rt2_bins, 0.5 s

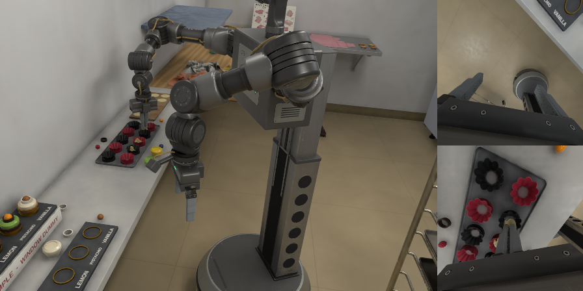R 466 -322 912, 0 0 -100, -99 -17 0, 2. L 474 441 1046, 0 0 -100, 0 -100 0, 110. Base. Camera 673 1217 1644, -30 -83 -47, -95 31 6

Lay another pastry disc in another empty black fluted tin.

0 129 128 109 128 128 128 255 128 128 128 128 128 128 0 128 128 128
